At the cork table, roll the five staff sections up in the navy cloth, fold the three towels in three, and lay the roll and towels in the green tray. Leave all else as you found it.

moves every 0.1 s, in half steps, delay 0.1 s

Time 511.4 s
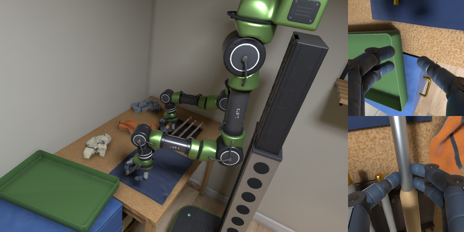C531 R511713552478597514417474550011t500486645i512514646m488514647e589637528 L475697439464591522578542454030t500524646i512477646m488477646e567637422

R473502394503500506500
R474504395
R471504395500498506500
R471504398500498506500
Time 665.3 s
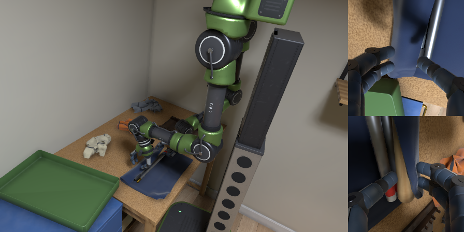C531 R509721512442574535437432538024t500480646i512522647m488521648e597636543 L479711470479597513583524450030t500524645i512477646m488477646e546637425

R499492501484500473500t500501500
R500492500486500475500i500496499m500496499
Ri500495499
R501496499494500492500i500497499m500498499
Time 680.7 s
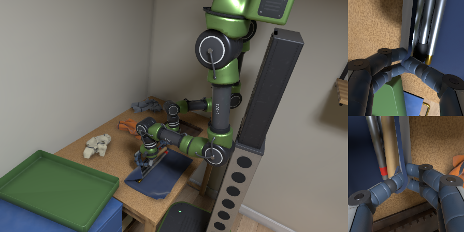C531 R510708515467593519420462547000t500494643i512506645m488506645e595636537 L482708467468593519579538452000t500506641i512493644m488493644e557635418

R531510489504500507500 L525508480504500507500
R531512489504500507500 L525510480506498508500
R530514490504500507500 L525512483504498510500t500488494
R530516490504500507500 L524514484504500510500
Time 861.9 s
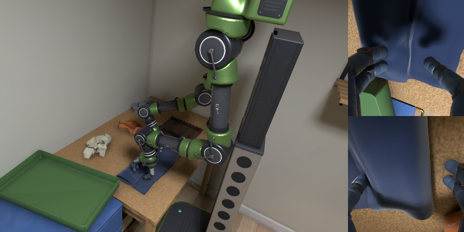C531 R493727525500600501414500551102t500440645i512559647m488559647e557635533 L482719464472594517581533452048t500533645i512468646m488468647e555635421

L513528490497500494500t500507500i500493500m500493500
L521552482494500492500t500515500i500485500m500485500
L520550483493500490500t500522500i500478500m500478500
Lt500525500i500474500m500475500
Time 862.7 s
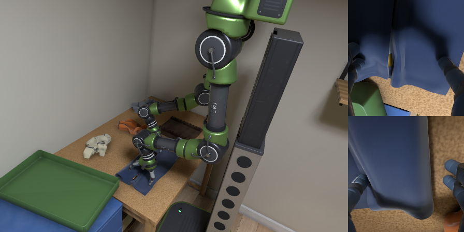C531 R493727525500600500414500551102t500440645i512559647m488559647e557634533 L484724462478597513583526451109t500558649i512430647m488433647e552636423

L508512494500500497500t500527490m500498500
L507512496t500523490
Lt500503499i500502501m500503501
L501506499t500488505i500506502m500506502
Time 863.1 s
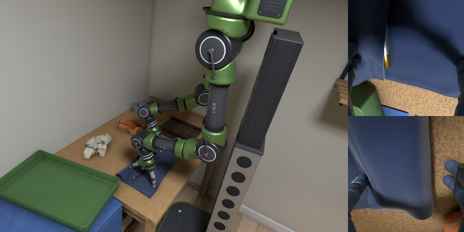C531 R493727525500600501414500551102t500440645i512559647m488559647e557635533 L484725462480597512584523450126t500580643i512430647m488430647e550636424

L501504499500500503500t500482506i500509502m500509502
Lt500483505i500508502m500508502
L494502503
L493502504m500502500
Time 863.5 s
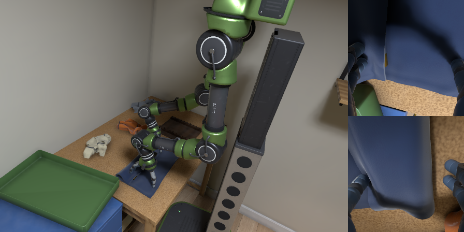C531 R494727525500600501414499551102t500440645i512559647m488559647e557635533 L485725461482598511584521450117t500572646i512438649m488438649e550637424

L492502506t500493502i500499499m500499499
L493502504503500503500t500496501i500497499m500497499
L494502506t500497501i500496499m500496499
L496502504t500498501i500496499m500496499
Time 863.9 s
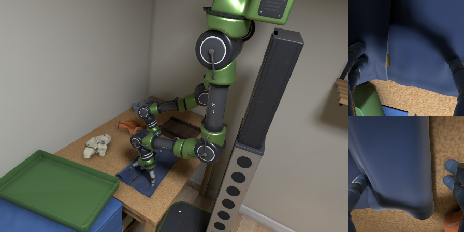C531 R493727525500600501414499551102t500440645i512559647m488559647e557635533 L484725462482598511584521450116t500570646i512437649m488438648e549637424

L496500504t500498500m500497499
L497498503503500506500t500498500i500498499m500497499
L497498503i500498499
L497498503503500506500t500498501
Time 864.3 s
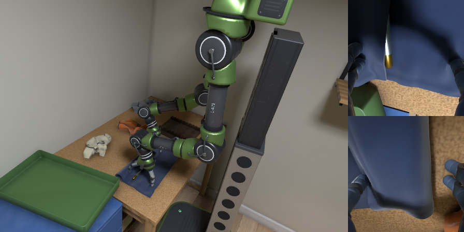C531 R493727525500600501414499551102t500440645i512559647m488559647e557635533 L483725462481598511584522450120t500572645i512434648m488435648e549637424

L497496503503500506500
L497496503
L497496503503500506500
hold
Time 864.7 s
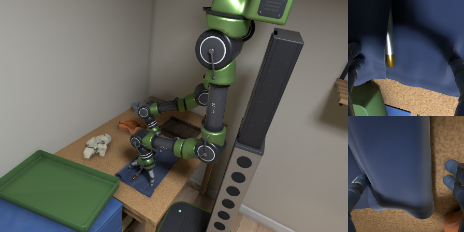C531 R493727525500600501414500551102t500440645i512559647m488559647e557635533 L482724463479597512583525451121t500572646i512433647m488434647e550637424

hold
L500498500t500499500
hold
hold
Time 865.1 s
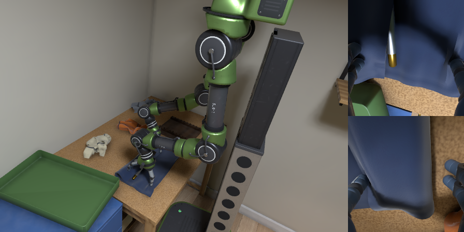C531 R493727525500600501414499551102t500440645i512559647m488559647e557635533 L482724463478597513583526451121t500571645i512433647m488434647e550636424

hold
L506500497
L510500496
L517500491
L521500490
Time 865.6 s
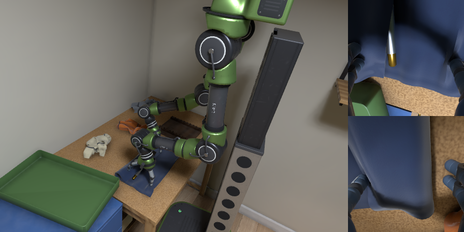C531 R493727525500600501414500551102t500440645i512559647m488559647e557635533 L483724462478597513583526451120t500570646i512433647m488434647e551636423

L520500489
L517498491t500501500i500497500m500496500
L511494494t500502500
L506490497
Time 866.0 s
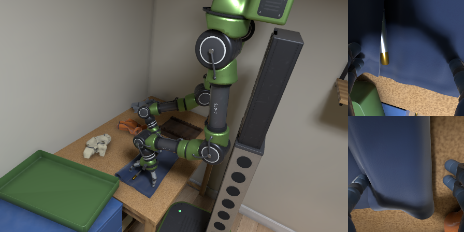C531 R493727525500600501414499551102t500440645i512559647m488559647e557635533 L485724461478597513583526451121t500570646i512432647m488432647e553636422

L501480499
L499474501
L493474507499500499500t500499500
L483480514497500494500
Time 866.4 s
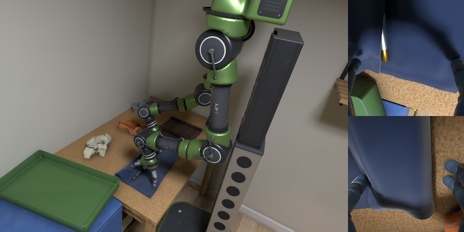C531 R493727525500600501414500551102t500440645i512559647m488559647e557635533 L486721461478597513583526451126t500572646i512430647m488430647e555636421

L470486521496500493500
L462490527496500493500
L458492531496500493500
L459494530496500493500
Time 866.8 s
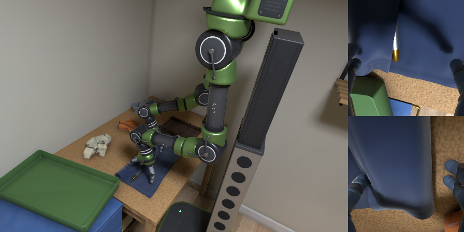C531 R493727525500600501414499551102t500440645i512559647m488559647e557635533 L481718464481597511584522450124t500571646i512430647m488430647e549637424

L461498528496500493500
L463502526497500494500
L466504526497500494500
L470504521497500494500
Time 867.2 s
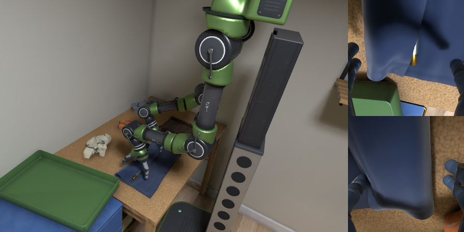C531 R493727525500600501414500551102t500440645i512559647m488559647e557635533 L474718469485598509585517450124t500571646i512430647m488430647e539638430

L477504517
L486504511
hold
hold
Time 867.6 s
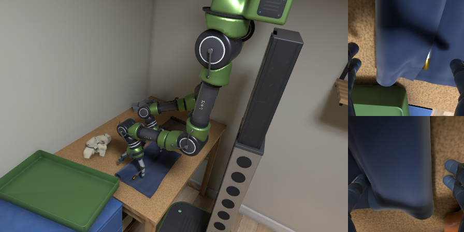C531 R493727525500600501414500551102t500440645i512559647m488559647e557635533 L470719472488599507585514450124t500571646i512430647m488430647e533637434

hold
L501502501499500499500t500496500i500503500m500503500
L503504506t500488500i500511500m500511500
L503510511497500494500i500511500
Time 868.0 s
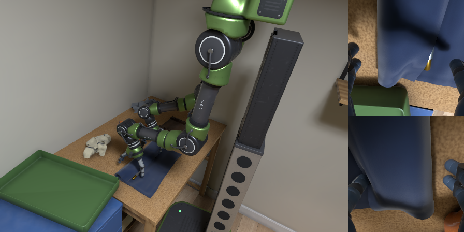C531 R493727525500600501414499551102t500440645i512559647m488559647e557635533 L470719472488599507585514450123t500570646i512431647m488430647e532637434

L506514514496500493500t500499500i500500499m500499500
L503520514494500492500t500495500i500503500m500503500
L501524513493500490500t500500499i500499500m500499500
L499526510494500489500t500495500i500504500m500504500
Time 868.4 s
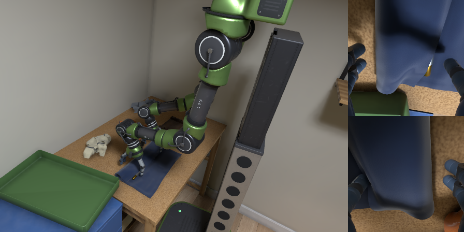C531 R493727525500600501414499551102t500440645i512559647m488559647e557635533 L470722474491600505586510449107t500562646i512438647m488437648e529637436

L496526507494500489500t500492501i500507501m500506501
L494522506494500489500t500501500i500502500m500502499
L493516504494500492500t500499500i500501500
L492508506496500493500t500504499i500498499m500499499
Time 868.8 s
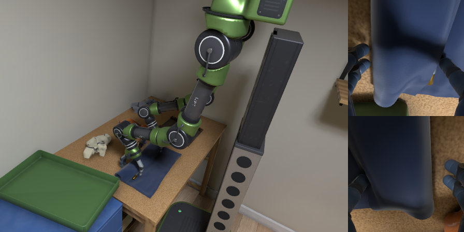C531 R493727525500600501414499551102t500440645i512559647m488559647e557635533 L469727476499600501586501449097t500557646i512443647m488442647e520635442

L493502504
L496500504
L499498501
hold
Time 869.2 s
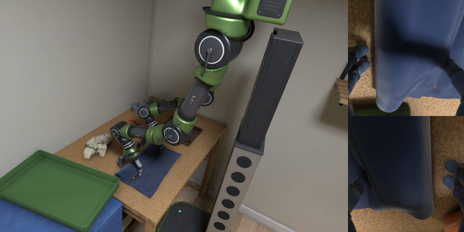C531 R493727525500600501414500551102t500440645i512559647m488559647e557635533 L468728476501600499586498449100t500559645i512442647m488442647e518635444

hold
hold
R503500500499500499500t500504500i500496500m500496500 Lt500495500i500504500m500504500
R504500499499500496500t500512500i500488500m500488500 Lt500488500i500512500m500511500
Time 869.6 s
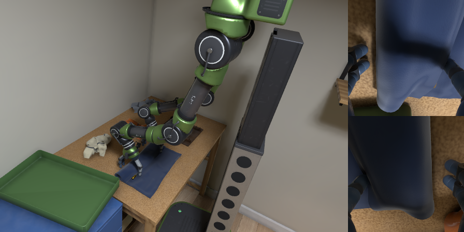C531 R493727525500600501414500551102t500440645i512559647m488559647e557635533 L468728476501600499586499449100t500559645i512442647m488442647e517635444

R504500499497500494500t500512500i500488500m500488500 L501500501t500488500i500512500m500511500
Rt500512500i500488500m500488500 Lt500501500i500512500m500511500
R501500499497500497500t500512500i500488500m500488500 L499500501i500512500m500511500
Rt500512500i500488500m500488500 L500498500499500499500i500512500m500512500
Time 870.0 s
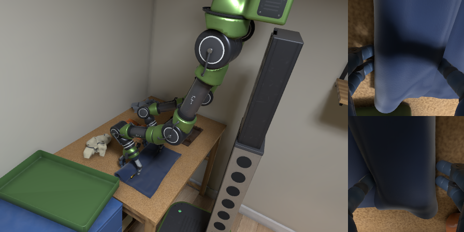C531 R494727525502600499414502551079t500451645i512547646m488548646e555634533 L468728477501600499586499449079t500550645i512454647m488453647e517634444

R501500499499500499500t500501500i500493500m500498500 L500498500t500499500i500501500m500506500
R503502500499500499500t500505500i500497500m500496500 Lt500492500i500501500m500501500
Rt500511500i500493500m500493500 L500500500t500487500i500504499m500503499
R503502500497500497500t500515499i500491499m500490499 Lt500485500i500509499m500506499
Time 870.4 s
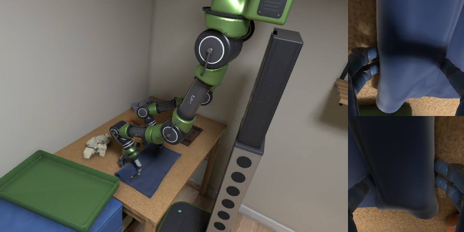C531 R494727525503600498414504551078t500450645i512544647m488546647e554634533 L467728477502600499586498449074t500552645i512461647m488462647e516634445

R500500500m500490500 L499500501t500486499i500510499m500508499
R499500501500500497500 L497498503499500499500i500510499
R497500503i500490500 L496498504t500487499i500511499m500508499
R494500503 L496498504i500511499m500509499
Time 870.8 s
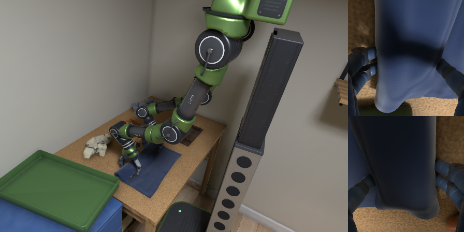C531 R494727525505600497414505551077t500451645i512545646m488547647e553634533 L467728477502600498586497449067t500546645i512461646m488462646e516634445

R494500503499500499500 L496500504i500511499
R494500503 L494500503t500487500i500511499m500509499
R493500504 L494498503501500499500
R493502504t500515500 L494498503t500487499i500511499
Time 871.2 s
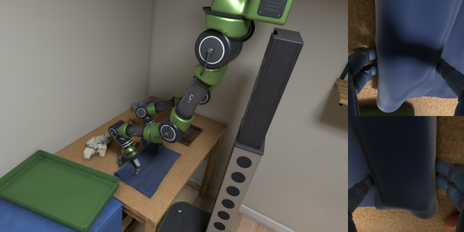C531 R493727525505600497414506551079t500450645i512545646m488547647e552633533 L466728477503600498586496449065t500546645i512463647m488464647e514633446

R493502504499500499500 L496498504499500499500
L496500504
R496500504
hold
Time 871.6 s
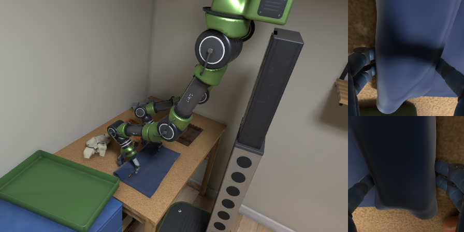C531 R492727526506600497414507551079t500450645i512545646m488547647e550632534 L465728478504600498586496449065t500546645i512463647m488464647e512633447

hold
hold
R504498499506500508500t500517500i500489500m500489500 L507498496504500507500t500486499i500512498m500509499
R507494496511500517500i500488499m500488499 L513494493507500513500t500485499m500510499
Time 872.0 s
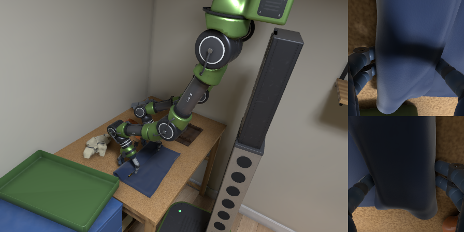C531 R492727526506600497414507551079t500450645i512545646m488547647e550633534 L465728478504600498586496449065t500546645i512463647m488464647e513633447

R511490494514500523500t500518499 L517492491511500520500i500513498
R511486494514500525500 L516488493514500523500
R510488496514500525500 L513488493516500524500
R510490496514500525500 L511490494514500523500
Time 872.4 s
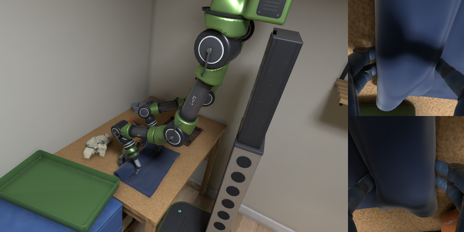C531 R493726526495600503414494551077t500451645i512544646m488546647e560635533 L466727477494600503586507449064t500545645i512463647m488464647e521636442

R507494496514500525500t500516499i500488499m500488499 L508496494513500524500t500486498i500514498m500511498
R508492494514500525500t500512498i500488499m500488499 L507496496514500525500t500486498i500513498m500511498
R508492494514500525500t500511498i500488499m500488499 L508496494514500525500i500513498m500511498
R511490494514500525500t500510499i500489499m500489499 L510492496514500525500t500490499i500511499m500509499
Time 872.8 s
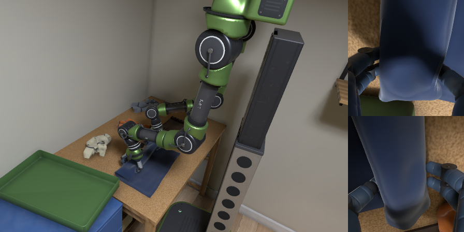C531 R493724525479597513416475549044t500470643i512531645m488532645e573637532 L467725477479597513583525451042t500532644i512473645m488473645e534638433

R513492493514500525500t500509499i500490499m500490499 L511492494514500525500t500495500i500507500m500505500
R513494493513500524500t500508499i500491499m500492499 L511494494514500523500t500499501i500504501m500502501
R508496497509500517500t500508499i500491499m500492499 L507496496510500516500t500498501i500505500m500503501
R504498499t500508499i500491499m500492499 L504498499506500508500t500496500i500506499m500504500
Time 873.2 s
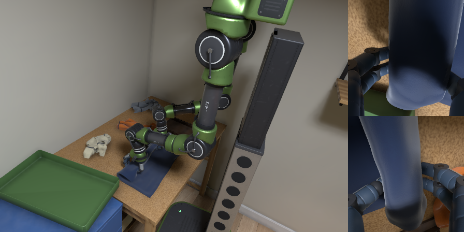C531 R495723524465592521421460546028t500478643i512523645m488523645e582638533 L469724476466592520579540453034t500529644i512477646m488478646e543637428

Rt500507499m500493499 Lt500495499i500507498m500505499
Rt500508498i500491498m500493499 Lt500493499i500508499m500506499
Ri500491498m500493499 Lt500493499i500508499m500506499
Rt500507499i500491498 Lt500492498i500508498m500506498
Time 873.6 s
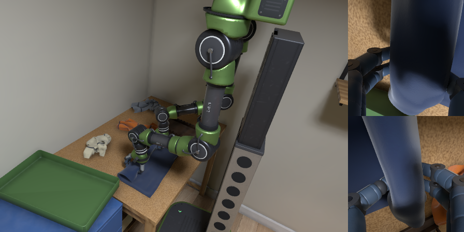C531 R495722524463590522422457546021t500481643i512520646m488520645e583638533 L469724476463591522578543454029t500526644i512480646m488481645e543637427

Rt500507499i500491498m500493499 Lt500491498i500509497m500507498
Ri500491497m500493498 Lt500491498i500510497m500507498
Rt500507498i500492498m500492498 Li500508498m500506499
Rt500508498i500492498 Lt500496500i500506499m500503500
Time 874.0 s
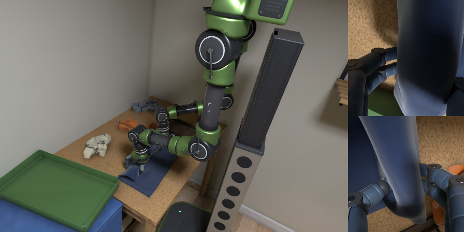C531 R495723524463591522422457546015t500484643i512516645m488516645e583638533 L469724476464591522578542454017t500520643i512485645m488487644e544637427

Lt500495499i500507499m500503500
Ri500493498m500494498 Lt500494499m500504500
Rt500506498i500493498m500494498 Lt500498500i500504499m500501500
Rt500506498m500494498 Lt500500501i500503500m500500501
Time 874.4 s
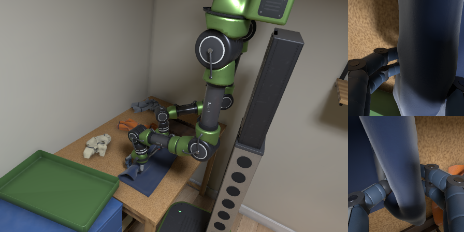C531 R495723524463591522422458546008t500488642i512513645m488514645e583638533 L469724476464591522578542454013t500518643i512488646m488489645e543637427

Ri500495499 L500500500t500498500i500504499m500501500
Rt500505499i500495499m500494499 Lt500499500
Lt500498500i500504499
Rt500502500i500497499m500496499
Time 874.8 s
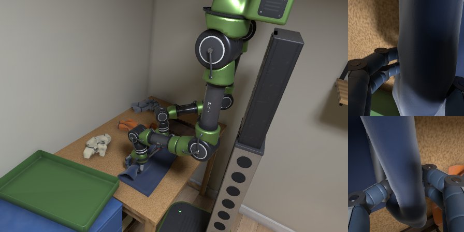C531 R495723524463591522422458546005t500489642i512510645m488513645e583638533 L469724476464591522578542454013t500519644i512488646m488489645e543637427

Rt500499502i500499501m500499500
Rt500500501m500498500
Rt500502500i500498500m500497499 Li500505499
Rt500504499i500495499m500495499
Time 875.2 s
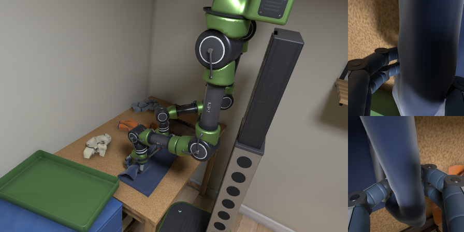C531 R495723524463591522422458546007t500488644i512511646m488513646e583638533 L469724476464591522578542454013t500519644i512488646m488489645e543637427

R499498501499500496500t500502499i500497499m500497499 L500500500499500499500t500499500i500502499m500499501
R494496503494500489500t500488503i500512502m500511502 L499500501496500493500t500511502i500488501m500486503
R492494506491500483500t500468503i500531502m500528502 L497500503494500489500t500526502i500469501m500468502
R492498506490500484500t500463502i500538501m500535501 L496502504493500487500t500532501i500463500m500463501
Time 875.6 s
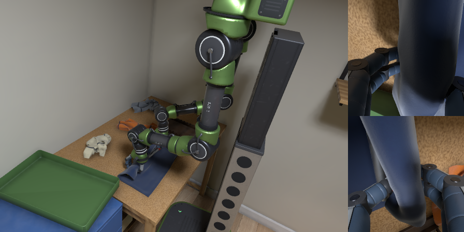C531 R495722524467592520420461547017t500483645i512517647m488518647e580638533 L469724476466592520579540453025t500524646i512482647m488482647e541637428

R496504504491500486500t500465499m500529499 L494502503493500487500t500526499i500472499m500471499
R500512503494500489500t500470497i500516498 L494502503493500490500t500513498i500485498
R499508501496500490500 L497502503493500490500t500507499
R500506500494500492500t500498499 L496502504493500490500t500504499m500498499
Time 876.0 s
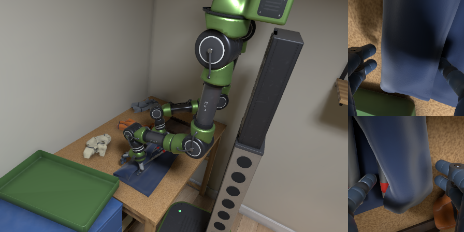C531 R494723525474595516418470548086t500446645i512549647m488549647e576637532 L468724477472594517581533452084t500551646i512451647m488450647e538638431

R500506500494500492500t500506501 L496504504493500490500t500504500
R499508501494502492500 L493504504496500490500
R497506503496500490500 L493504504496500490500t500502500
R494504503496500490500 L493502504496500490500
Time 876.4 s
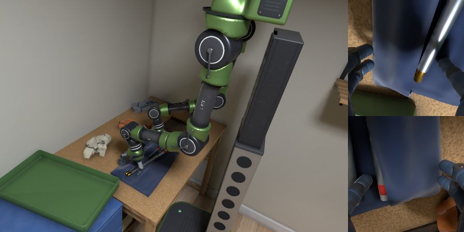C531 R494724525479597513416476549089t500445645i512552647m488552647e572637532 L467725477477596513583527451089t500554645i512448646m488448647e533637434

R496502504494500492500 L493502504493500490500
R493500504494500492500 L492502506493500490500t500499500
R494502506494500492500 L492500506493500490500
R493502504494500492500 L492500506494500492500t500498500
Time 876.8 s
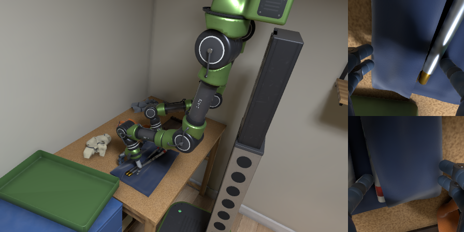C531 R493725525484598509415482550088t500446645i512552647m488552647e567637532 L465725478483598510584520450090t500556645i512448646m488448646e528637437

R493502504494500492500 L493502504496500490500t500498500
R493502504496500490500 L493502504496500490500t500497500
R492500506496500490500t500501501 L493502504496500490500
R493502504496500490500 L493502504493500490500
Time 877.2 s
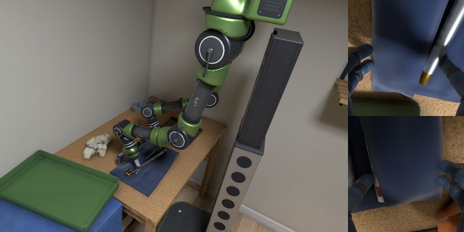C531 R491725526490599506414489550088t500446645i512552647m488552647e561636533 L464726479490599507585512450088t500554645i512448646m488448646e521636441

R493502504494500492500 L496504504493500490500
R496502504494500492500t500502500 L497504503493500490500t500499501
R497502503496500493500 L499502501494500492500
hold
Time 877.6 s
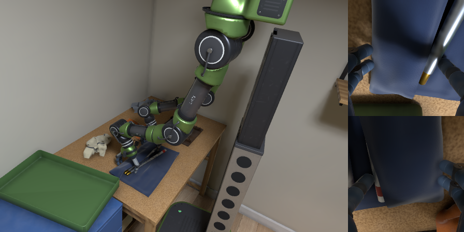C531 R490726527495600503414494551088t500447646i512552647m488552647e557635533 L463727479495600503586506449088t500553645i512448646m488448646e517634444

hold
Lt500500499
Rt500499500
L503500500t500501500
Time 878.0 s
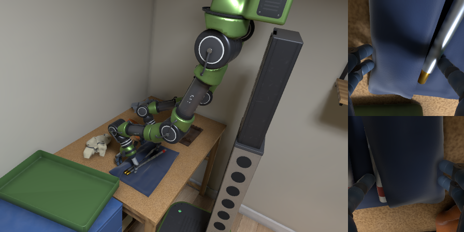C531 R490726527497600502414497551087t500448646i512552647m488552647e555634533 L463727479497600501586503449087t500552646i512448646m488448646e515634445

hold
hold
hold
R500496500
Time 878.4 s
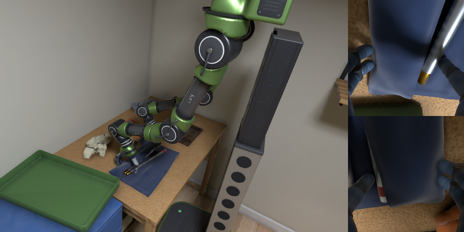C531 R490726527497600502414497551087t500447646i512552647m488552647e555634533 L463727479497600501586503449088t500554646i512448646m488448646e515634445

R501490499501500501500
R503482500503500506500
R504474499506500508500
R506468497506500511500
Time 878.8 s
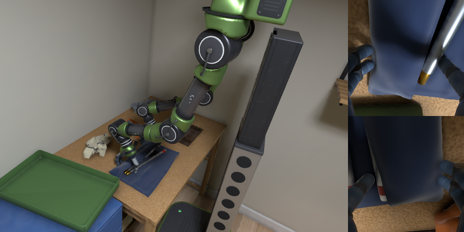C531 R490724527496600503414495551087t500447646i512552647m488552647e558635533 L463727479497600501586503449088t500554646i512448646m488448646e515634445

R507468496507500513500
R511472494507500513500
R517476491507500513500
R525480486506500511500
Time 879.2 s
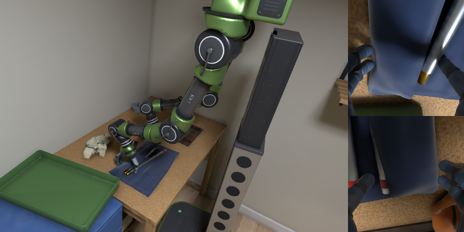C531 R490720527489599507414487550087t500447646i512552647m488552647e564636533 L463727479497600501586503449088t500554646i512448646m488448646e515634445

R532484481506500511500
R537490480507500510500
R538494479506500508500
R539500477504500507500
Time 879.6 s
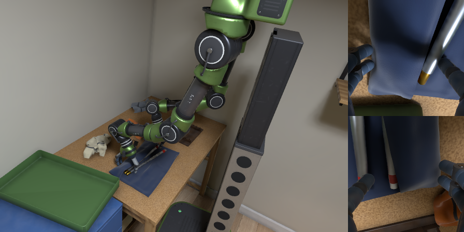C531 R496717524482598511416479550087t500447646i512552647m488552647e575637532 L463727479497600501586503449088t500554646i512448646m488448646e515634445

R539506477503500506500
R535512481503500506500
R525516486
R517526491503500506500
